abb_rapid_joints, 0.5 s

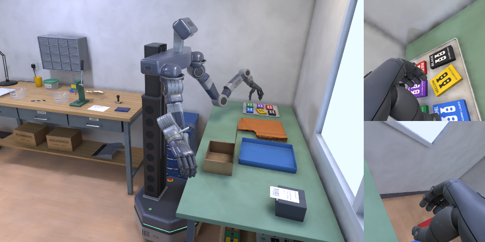R joints 48 29 29 106 19 -85 -33, 332 -618 173, 26 -22 -94, 72 -61 34, 37, tips 15 21 124, 21 72 125, 4 73 125, -12 73 122, -27 75 109. L joints 39 44 18 78 1 -85 -31, 462 606 119, -3 10 -99, -89 -45 -2, 65, tips 15 -7 125, 21 -86 126, 4 -87 125, -12 -88 121, -28 -89 109. Torso joints 549. Base. Camera 608 -1497 816, -31 86 -41, 94 35 3
T_ROB_R: MoveAbsJ [48.2,29.0,29.0,106.2,19.3,-84.9,-33.1], vmax, fine, tool0;
T_ROB_R: g_MoveTo 36.8;
T_ROB_R: Set_thumb [15.1,20.8,124.2];
T_ROB_R: Set_index [20.9,72.5,125.4];
T_ROB_R: Set_middle [4.2,72.6,125.2];
T_ROB_R: Set_ring [-12.2,73.2,121.6];
T_ROB_R: Set_little [-27.4,75.3,109.5];
T_ROB_L: MoveAbsJ [39.1,43.9,18.3,78.4,1.1,-84.5,-31.1], vmax, fine, tool0;
T_ROB_L: g_MoveTo 64.7;
T_ROB_L: Set_thumb [15.2,-7.0,124.6];
T_ROB_L: Set_index [20.9,-86.3,125.8];
T_ROB_L: Set_middle [4.2,-87.0,125.3];
T_ROB_L: Set_ring [-12.2,-87.9,121.5];
T_ROB_L: Set_little [-27.8,-89.0,109.3];
Set_torso [549.5];
Set_base [0.0,0.0,0.0];

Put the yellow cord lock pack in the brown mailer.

T_ROB_R: MoveAbsJ [48.5,29.1,29.2,106.2,19.5,-85.1,-33.3], vmax, fine, tool0;
T_ROB_R: g_MoveTo 36.9;
T_ROB_R: Set_thumb [15.4,21.4,124.3];
T_ROB_R: Set_index [20.9,72.6,125.4];
T_ROB_R: Set_middle [4.3,72.7,125.1];
T_ROB_R: Set_ring [-12.2,73.1,121.6];
T_ROB_R: Set_little [-27.3,75.1,109.5];
T_ROB_L: MoveAbsJ [39.1,43.8,18.3,78.8,1.2,-84.7,-31.2], vmax, fine, tool0;
T_ROB_L: g_MoveTo 64.9;
T_ROB_L: Set_thumb [15.4,-6.7,124.6];
T_ROB_L: Set_index [20.9,-85.9,125.8];
T_ROB_L: Set_middle [4.2,-86.5,125.9];
T_ROB_L: Set_ring [-12.2,-87.7,121.4];
T_ROB_L: Set_little [-27.7,-89.0,109.5];
Set_base [57.3,48.5,0.4];
